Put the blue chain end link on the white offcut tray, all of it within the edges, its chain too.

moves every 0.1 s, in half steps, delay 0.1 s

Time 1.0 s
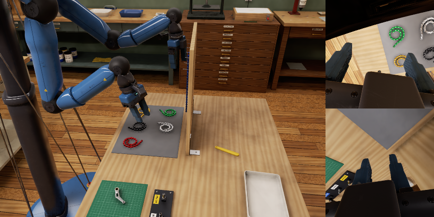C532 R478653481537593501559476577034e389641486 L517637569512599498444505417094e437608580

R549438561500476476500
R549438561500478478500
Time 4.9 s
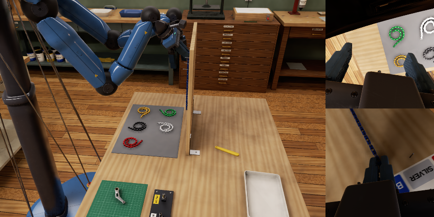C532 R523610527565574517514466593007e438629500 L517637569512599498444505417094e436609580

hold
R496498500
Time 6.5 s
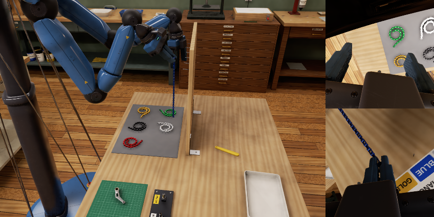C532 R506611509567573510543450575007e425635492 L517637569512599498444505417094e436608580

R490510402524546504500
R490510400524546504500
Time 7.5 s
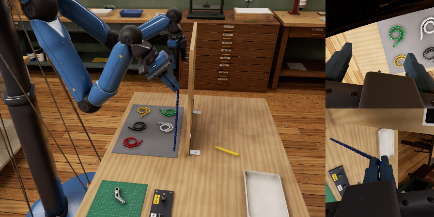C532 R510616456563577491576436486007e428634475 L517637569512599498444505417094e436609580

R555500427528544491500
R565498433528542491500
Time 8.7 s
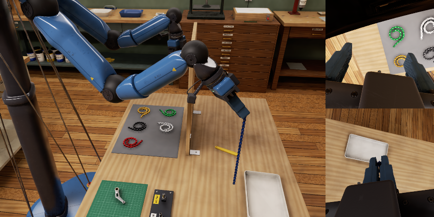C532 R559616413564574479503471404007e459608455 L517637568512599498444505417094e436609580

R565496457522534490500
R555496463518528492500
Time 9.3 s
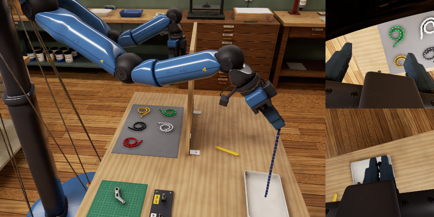C532 R577616401563574475470494405007e470587449 L517637569512599498444505417094e436609580

R512498496504506498500
R506498498
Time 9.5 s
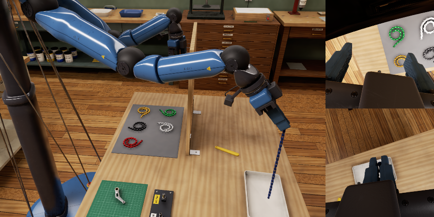C532 R579616400562574475467496406007e471585449 L517637569512599498444505417094e436609580

hold
hold
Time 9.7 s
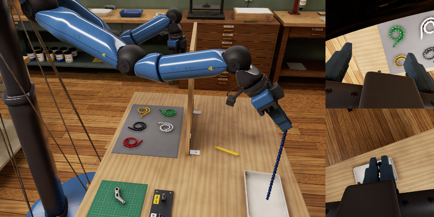C532 R579616400562574475466496406007e471584449 L517637569512599498444505417094e436609580

hold
hold
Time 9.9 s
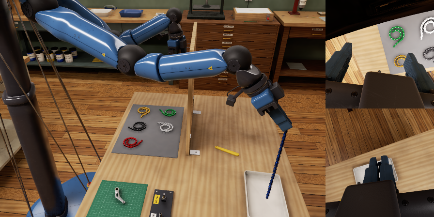C532 R579616400562574475467496406007e471584449 L517637569512599498444505417094e436609580

hold
hold
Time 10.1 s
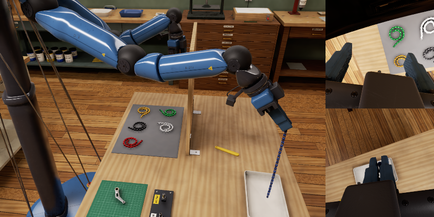C532 R579616400562574475467496406007e471584449 L517637569512599498444505417094e436608580

hold
hold
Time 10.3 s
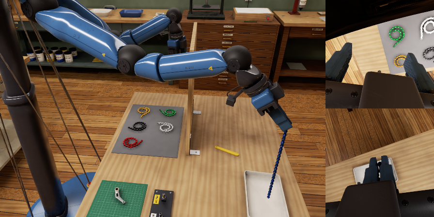C532 R579616400562574475467496406007e471584449 L517637569512599498444505417094e436608580

hold
hold
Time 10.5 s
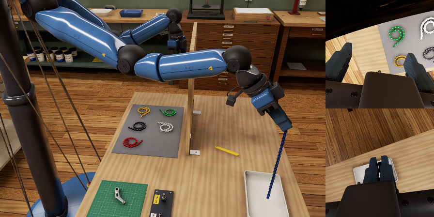C532 R579616400562574475467496406007e471584449 L517637569512599498444505417094e436608580

R498504500e500506500 L500506500e500506500
R498514500e500518500 L500516500e500516500
R500526500e500528500 L498526500e500528500
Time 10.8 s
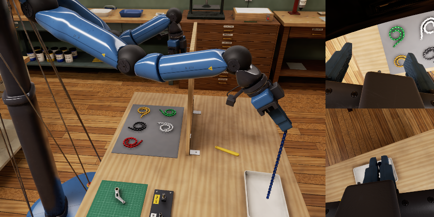C532 R579617400562574475467496406007e471586449 L517638569512599498444505417094e436610580

R500536500e500536500 L500534500e500536500
R500542502e500542500 L500542500e500540500
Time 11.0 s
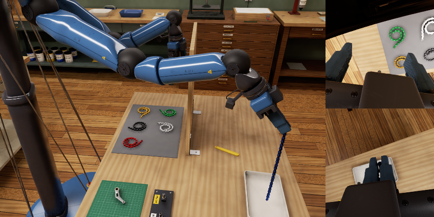C532 R579620400562574475467496406007e471590449 L517642569512599498444505417094e436614580

R500550500e500544502 L500550500e496544500
R500548500e500542500 L498550500e498544500
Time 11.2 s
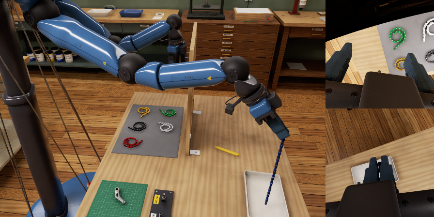C532 R579626400562574475467496406007e471595449 L517647568512599498444505417094e436619580

R498540500e500542500 L498542500e498542500
R498536500e500540500 L498538500e500540500
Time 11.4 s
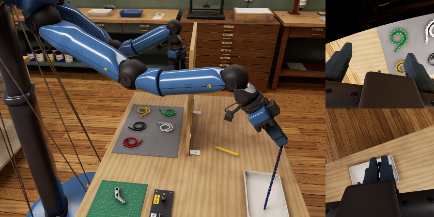C532 R579631400562574475467496406007e471600449 L517653568512599498444505417094e436624580

R498538500e500540500 L498538502e500540500
R500538500e500540500 L500536502e500540500
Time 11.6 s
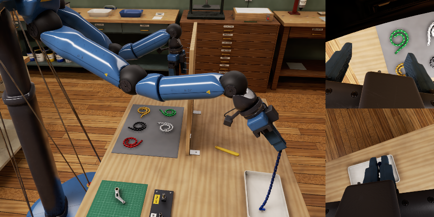C532 R579636400562574475467496406007e471604449 L517657568512599498444505417094e436628580

R500538502e500542500 L500538500e500540500
R500540502e500542500 L500540500e500540500
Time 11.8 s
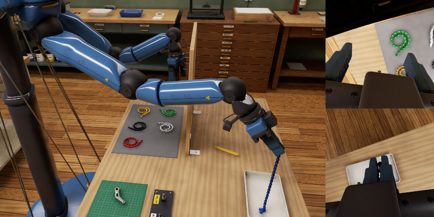C532 R579640400562574475467496406007e471609449 L517661569512599498444505417094e436633580

R498542500e500542500 L498542500e500542500
R498540500e500542500 L498542500e500542500
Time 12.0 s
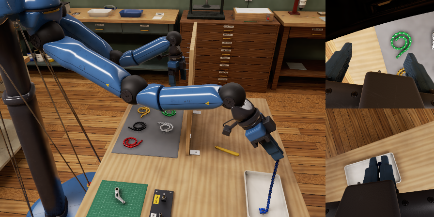C532 R579645400562574475467496406007e471613449 L517666569512599498444505417094e436638580

R498538500e500540500 L500540500e500540500
R500536500e500538500 L500536500e500538500
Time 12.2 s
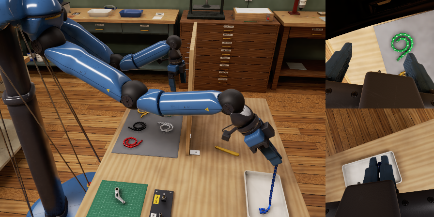C532 R579650400562574475467496406007e471618449 L517671569512599498444505417094e436642580

R500538500e500538500 L500538500e500540500
R500536500e500540500 L498538500e500540500
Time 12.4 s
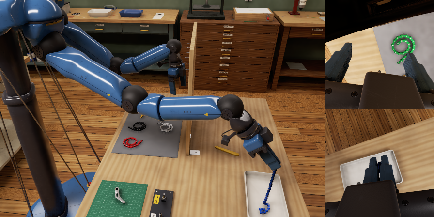C532 R579654400562574475467496406007e471622449 L517675569512599498444505417094e436646580

R498538500e500542500 L498540500e500540500
R498538500e500540500 L500538500e500540500
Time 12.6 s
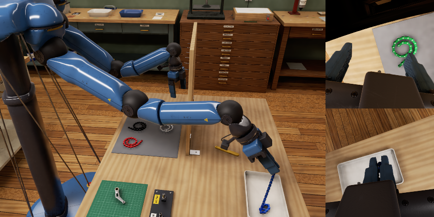C532 R579658400562574475467496406007e471627449 L517680569512599498444505417094e436651580

R500540500e500540500 L500538500e500540500
R500536500e500540500 L500536500e502540500
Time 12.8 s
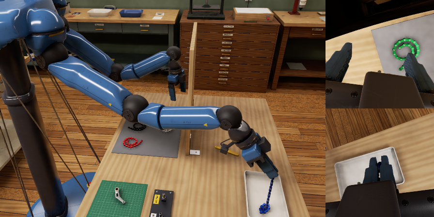C532 R579663400562574475467496406007e471631449 L517684569512599498444505417094e436655580

R500528500e502538500 L498528500e502538500
R498518500e500526500 L498518500e502526500
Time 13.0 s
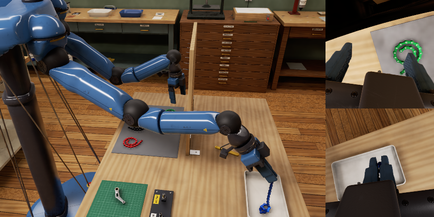C532 R579667400562574475467496406007e471636449 L517688568512599498444505417094e436660580

Re500512500 L500508500e502510500
hold
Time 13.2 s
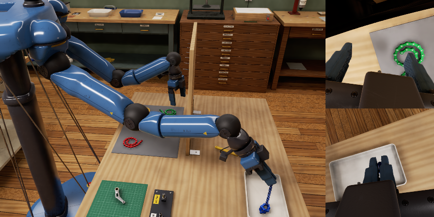C532 R579668400562574475467496406007e471637449 L517690568512599498444505417094e437661580

hold
hold
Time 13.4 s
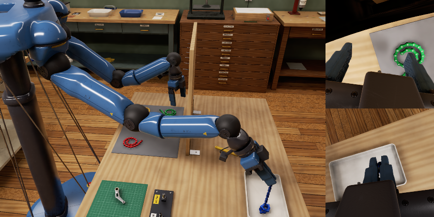C532 R579668400562574475467496406007e471637449 L517690568512599498444505417094e437661580

hold
hold
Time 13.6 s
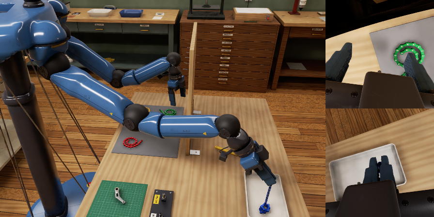C532 R579668400562574475467496406007e471637449 L517690568512599498444505417094e437661580

R502510506
R504520514
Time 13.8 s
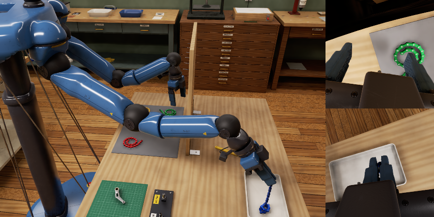C532 R579669400562574475467496406007e471637449 L517690568512599498444505417094e437661580

R506536524502500502500
R509554534502502502500
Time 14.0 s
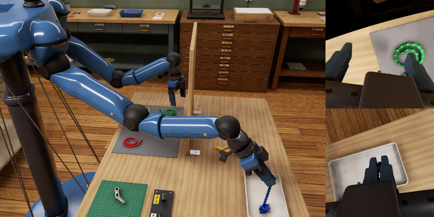C532 R580671402562574475467496406007e471638450 L517690568512599498444505417094e436661580

R511568544504502502500
R511572548504502502500
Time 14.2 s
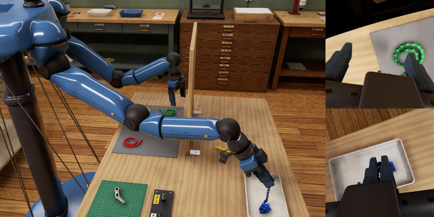C532 R581679406561575475466497406007e472640453 L517690568512599498444505417094e436661580

R509566550
R503558548502502500500
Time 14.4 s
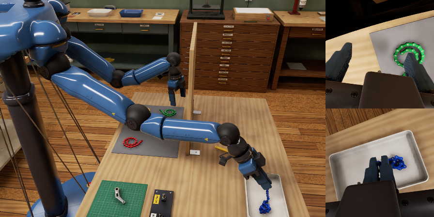C532 R582687411561576476465498406007e472642456 L517690568512599498444505417094e436661580

R495544548
R491530546502500502500
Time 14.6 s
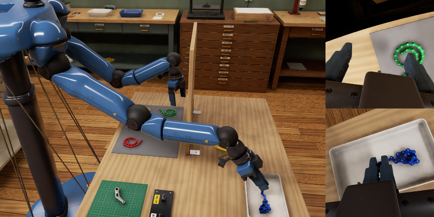C532 R582693417560576476465499406007e471646459 L517690569512599498444505417094e436661580

R491522544
R491516536
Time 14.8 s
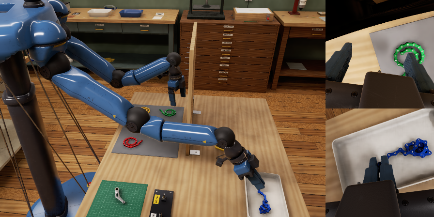C532 R581696422560577477465499406007e470649461 L517690568512599498444505417094e436661580

R492514526
R496508514
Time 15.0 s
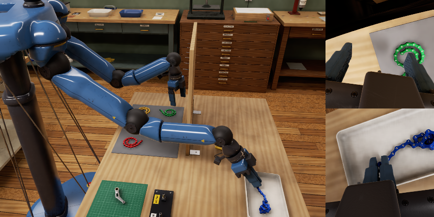C532 R580698426560577477465499406007e468652463 L517690569512599498444505417094e436661580

R498502506
R498502502502500500500
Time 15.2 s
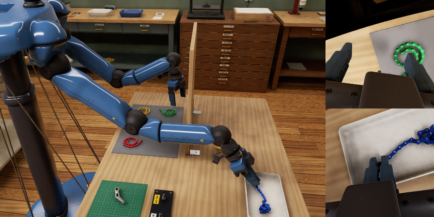C532 R580698427560577477465499406007e468653463 L517690569512599498444505417094e436661580

hold
hold
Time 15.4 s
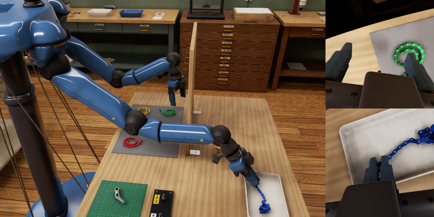C532 R580698427560577477465500406007e468653463 L517690568512599498444505417094e436661580

hold
R498502500500500500510
hold
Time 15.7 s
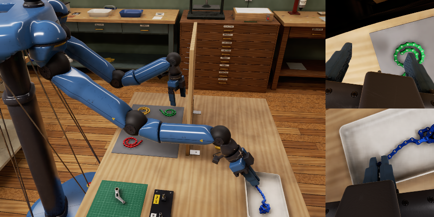C532 R580698427560577477465500406007e468653463 L517690569512599498444505417094e436661580

R500500500
hold
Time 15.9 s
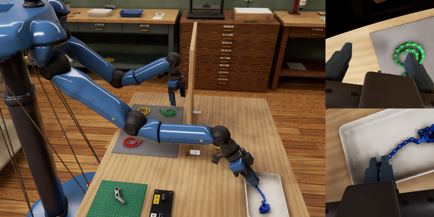C532 R580698427560576477465500406007e468653463 L517690569512599498444505417094e436661580

hold
hold
